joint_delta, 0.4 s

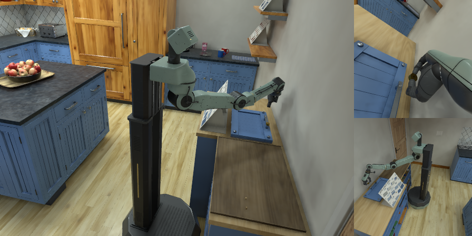R joints -47 73 36 24 -77 -37, 578 669 158, 1 4 -100, 9 99 4, 9, tips 23 36 128, 24 74 131, 8 54 76, -13 52 68. Torso joints 539. Base. Camera 421 -1133 912, -26 84 -48, 94 33 6

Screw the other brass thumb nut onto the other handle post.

R500503503500494502491t499511496i502486492m500499500r500500500 T455 B500500500
